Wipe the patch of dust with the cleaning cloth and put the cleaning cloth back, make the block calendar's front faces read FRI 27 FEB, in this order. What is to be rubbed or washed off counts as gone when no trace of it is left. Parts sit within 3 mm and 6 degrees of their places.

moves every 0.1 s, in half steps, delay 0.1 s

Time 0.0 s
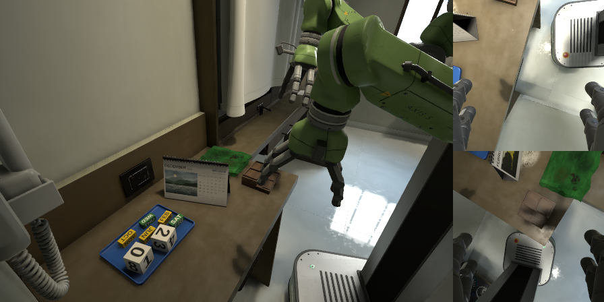C531 R551552418477595479502522598126t518426647i518574647m482574647r482426647e633526415 L537572339492599515595512472126t518574647i518426647m482426647r482574647e615533319

hold
R500504500 L500504500
R502512499e500512500 L500512500e500512500
R502526499e500526500 L502526499e500526500
R500538500e500538500 L503538500e500538500
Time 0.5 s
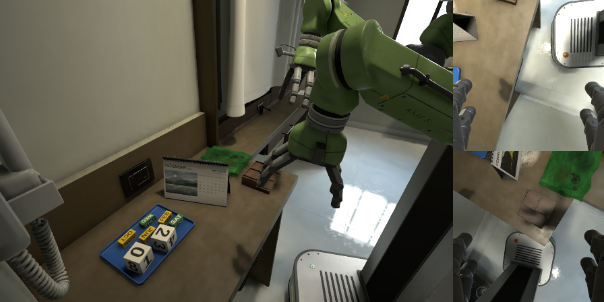C531 R551554418477595479502522598126t518426647i518574647m482574647r482426647e633526415 L537573339492599515595512472126t518574647i518426647m482426647r482574647e615534319

R500548500e502546499 L501548502e502546499
R501552502e502550499 L500552500e502548499
R501550502e502550499 L500550500e500548500
R500548500e500548500 L502548499e500548500
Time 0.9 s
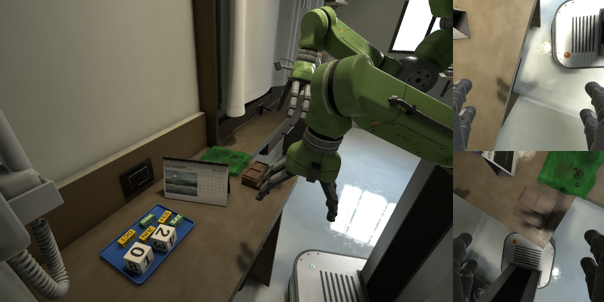C531 R551564418477595479502522597126t518426647i518574647m482574647r482426647e633535415 L537584339492599515595512472126t518574647i518426647m482426647r482574647e615543319

R502546499e500548500 L502546499e500548500
R502548499e500548500 L502548499e500550500
R500546500e500548500 L500548500e500548500
R500548500e500548500 L500548500e500548500
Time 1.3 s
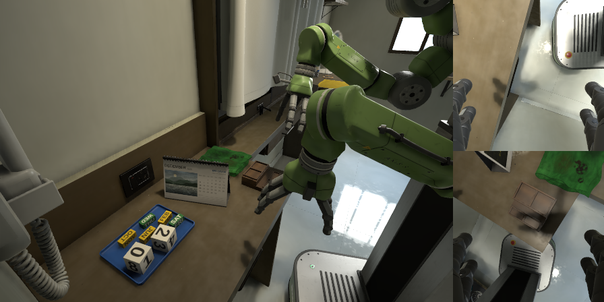C531 R551574418477595479502522598126t518426647i518574647m482574647r482426647e633545415 L537594339492599515595512472126t518574647i518426647m482426647r482574647e615553319

R500546500e500548500 L500546500e500546500
R502544499e500546500 L500544500e500546500
R502542499e500544500 L501544502e500546500
R503544500e500544500 L501544502e500546500
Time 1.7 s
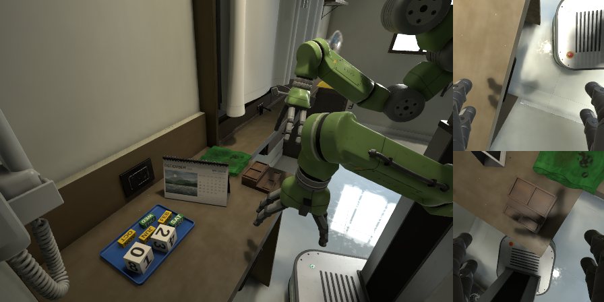C531 R551583418477595479501522598126t518426647i518574647m482574647r482426647e633555415 L537603339492599515595512472126t518574647i518426647m482426647r482574647e615563319

R501542502e500544500 L502542499e500544500
R500534500e497540500 L502534499e498540501
R500522500e496530501 L500522500e497530500
Re498516501
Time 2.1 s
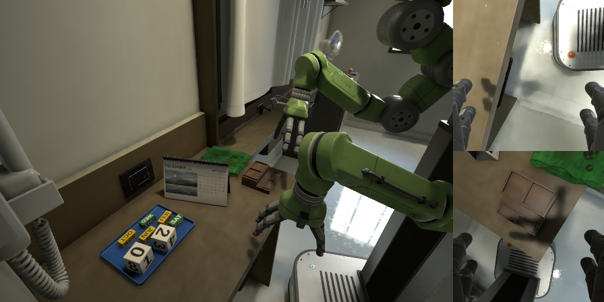C531 R551591418477595479502522598126t518426647i518574647m482574647r482426647e633564415 L537611339492599515595512472126t518574647i518426647m482426647r482574647e615572319

hold
hold
hold
R499502498500502500500
R489500496499508498500t500506500i500494500m500494500r500506500
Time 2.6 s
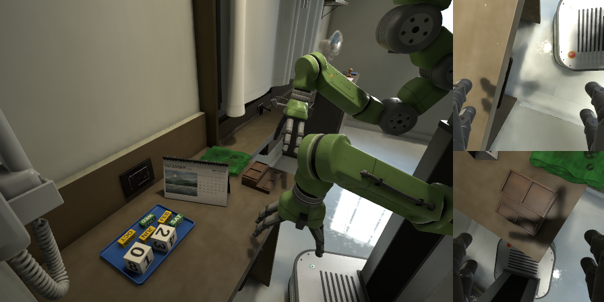C531 R551592418477595479502522598126t518426647i518574647m482574647r482426647e633566415 L537612339492599515595512472126t518574647i518426647m482426647r482574647e615573319

R473496494498520494500t500512500i500489500m500489500r500511500
R450492488495538488500t500511500i500489500m500489500r500511500
R430490484491552484500t500509499i500490499m500490499r500510499
R416492480490562482500t500506500i500496500m500496500r500504500e407492515 Le500502500
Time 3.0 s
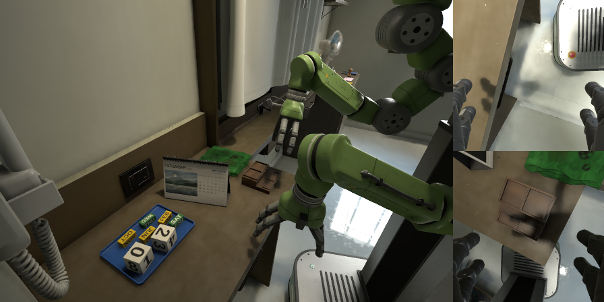C531 R546591417478596480516523596110t518437647i518563647m482563647r482437647e627566417 L537612339492599515595512472126t518574647i518426647m482426647r482574647e615573319

R413496480491566481500t500505500i500496500m500496500r500504500e406484508 Le500504500
R411500480491566481500t500497501i500494501m500494501r500506501
R413506480490566482500t500508501i500478500m500478500r500522500
R413512480490566482500t500501500i500499500m500499500r500501500e408492498 Le500502500
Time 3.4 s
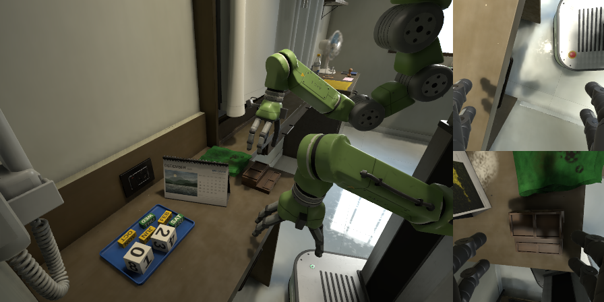C531 R528590413483597483559523577098t518442647i518557647m482557647r482443647e607564419 L537612339492599515595512472126t518574647i518426647m482426647r482574647e614574319

R413518480491566481500t500507500i500495500m500495500r500505500e410494497
R415524481491566481500t500498499i500510499m500510499r500490499 Le503496500
R415528481491568484500
R413534483491568484500
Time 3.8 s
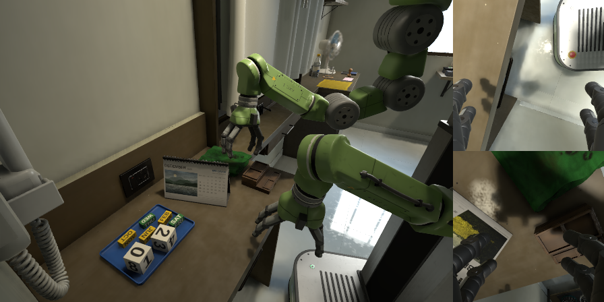C531 R510594408490598483590516540086t518447647i518549647m482549647r482451647e587563418 L537612339492599515595512472126t518574647i518426647m482426647r482574647e614574319

R413542483491566484500
R419548483491562484500
R430550484491554487500
R457548490493536492500
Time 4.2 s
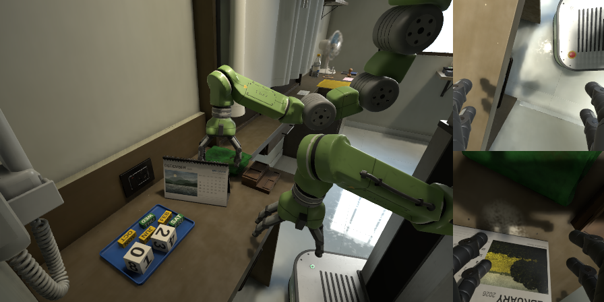C531 R492602405495598481600504495095t518445647i518555647m482555647r482445647e570562417 L537612339492599515595512472126t518574647i518426647m482426647r482574647e615573319

R482540497499516498500
R498526501
R503508500500500503500
R503500500
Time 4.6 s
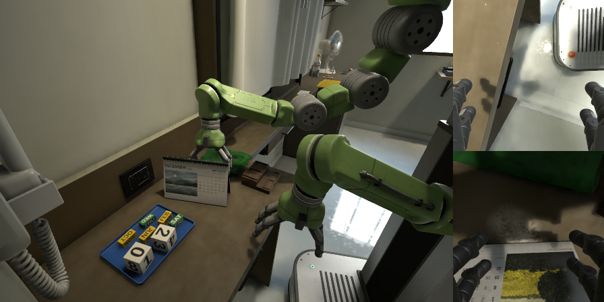C531 R486610403497598480598499479095t518445647i518555647m482555647r482445647e565563417 L537612339492599515595512472126t518574647i518426647m482426647r482574647e615573319

hold
hold
hold
R504498502
hold
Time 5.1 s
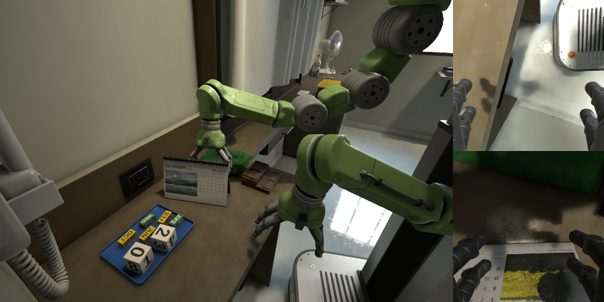C531 R486611403496598480598500479095t518445647i518555647m482555647r482445647e565563417 L537612339492599515595512472126t518574647i518426647m482426647r482574647e615573319

hold
hold
R502508499
R502516499
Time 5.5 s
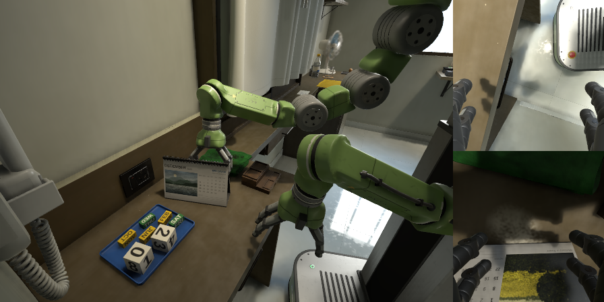C531 R487610403496598480598500479095t518445647i518555647m482555647r482445647e565563417 L537612339492599515595512472126t518574647i518426647m482426647r482574647e615573319

R502524499
R500528497
R501520492500502500500
R501510486500504500500
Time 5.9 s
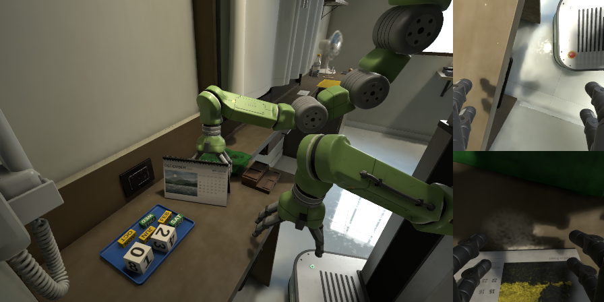C531 R487616403496598480598500479095t518445647i518555647m482555647r482445647e566564417 L537612339492599515595512472126t518574647i518426647m482426647r482574647e615573319

R500500482498508501500
R502498477498512501500
R503498473500518500500
R502498469500522500500
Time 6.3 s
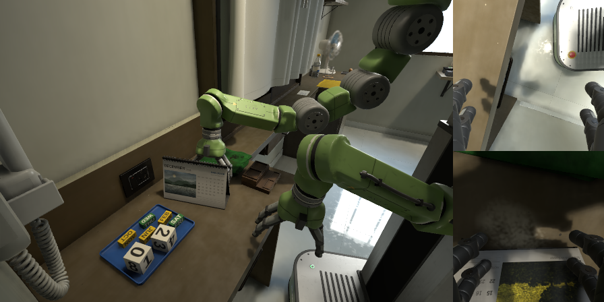C531 R486616399494598480596500472095t518445647i518555647m482556646r482445647e566565416 L537612339492599515595512472126t518574647i518426647m482426647r482574647e615573319

R502500466500524500500
R502500463500524500500
R501500467500522500500
R499498472500520500500
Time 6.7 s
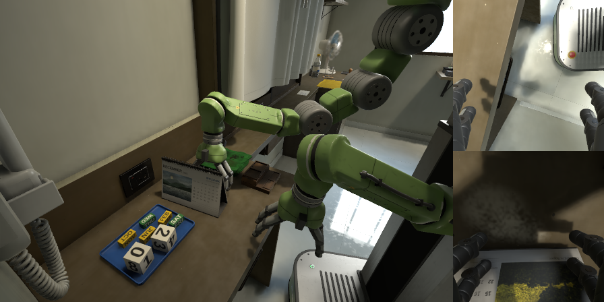C531 R486616392491598481590500457095t518445647i518555647m482556646r482445647e567567413 L537612339492599515595512472126t518574647i518426647m482426647r482574647e615573319

R499498480500516500500
R499498487500510500500
R502498493
hold
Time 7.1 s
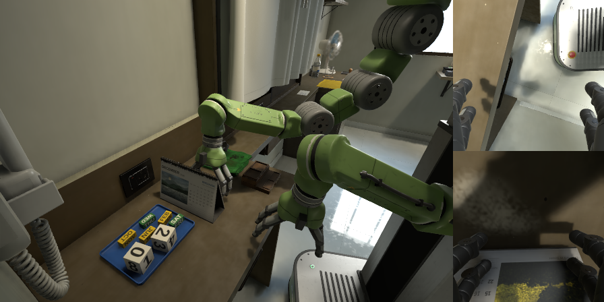C531 R486616388490598482586500448095t518445647i518555647m482556646r482445647e568567411 L537612339492599515595512472126t518574647i518426647m482426647r482574647e615573319

hold
hold
R504500505t500507500i500494500m500494500r500506500
R506498510t500512500i500489500m500488500r500511500
R505488509t500503500i500496500m500496500r500504500
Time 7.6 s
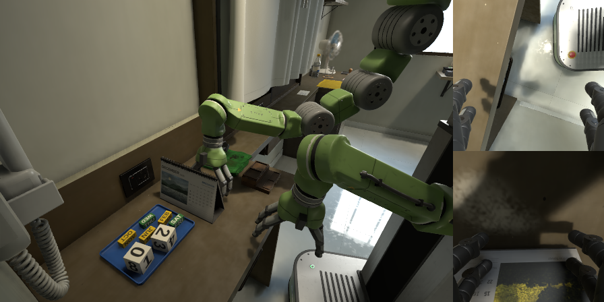C531 R486617388490598482586500448088t518449647i518552646m482553646r482447646e568567410 L537612339492599515595512472126t518574647i518426647m482426647r482574647e615573319

R504474505t500511500i500483500m500483500r500517500
R502456506501498502500t500498500i500496500m500496500r500504500
R505446512507492502500t500499500i500497500m500497500r500503500
R507446529518478503500t500499500
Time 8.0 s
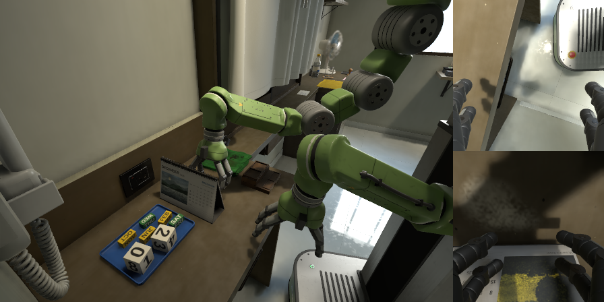C531 R487610390489598483586501449070t518455647i518541647m482541647r482459647e568566411 L537612339492599515595512472126t518574647i518426647m482426647r482574647e615573319

R510452547530464503500t500503500
R513462563536454505500t500506499i500491499m500491499r500509499
R514470570539450506500t500515498i500477496m500478496r500523496
R516480573542448506500t500501500i500502500m500502500r500498500
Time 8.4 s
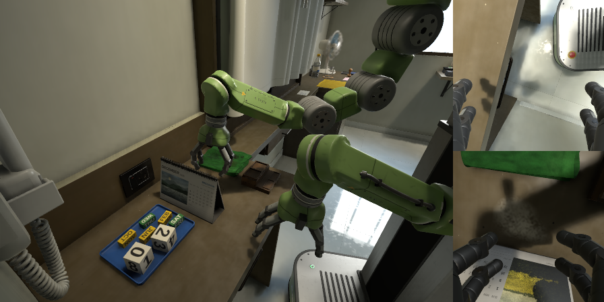C531 R488601400488599500596512474063t518458646i518538646m482537646r482462646e568562411 L537612339492599515595512472126t518574647i518426647m482426647r482574647e615573319

R515486575545446506500t500496501i500510501m500510501r500490501
R516492573545446506500
R516498573543448507500t500497500
R518506575543448507500
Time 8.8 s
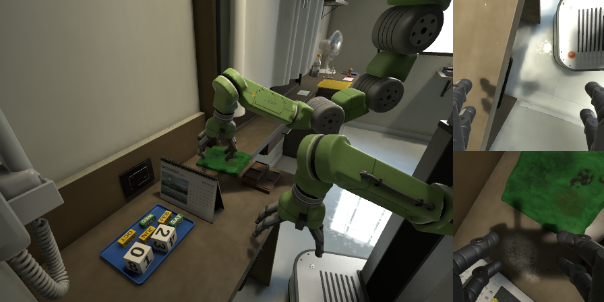C531 R491599416479595523597518515068t518458647i518542647m482542647r482458647e575564412 L537612339492599515595512472126t518574647i518426647m482426647r482574647e615573319

R516512576543448507500
R515518575542448506500
R516524573542448506500
R516532571541452507500
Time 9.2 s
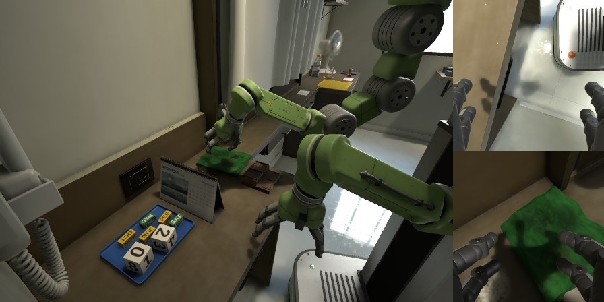C531 R493601431463584539583511554069t518457647i518543647m482543646r482457647e587571415 L537612339492599515595512472126t518574647i518426647m482426647r482574647e615573319

R516538561535458507500
R509538537522474504500
R505534514510488502500
R501522502
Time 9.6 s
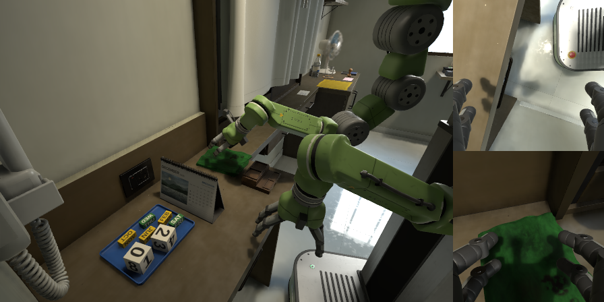C531 R495608442450575544567501574069t518457647i518543647m482543646r482457647e601578417 L537612339492599515595512472126t518574647i518426647m482426647r482574647e615573319

L502500499
hold
hold
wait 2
R501502502
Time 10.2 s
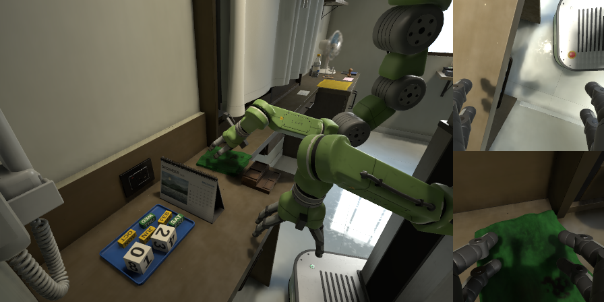C531 R495610442450574544566500575069t518457647i518543647m482543646r482457647e602578417 L537612339492599515595512472126t518574647i518426647m482426647r482574647e615573319

R501506502
R503510500
R502510499
R502510499
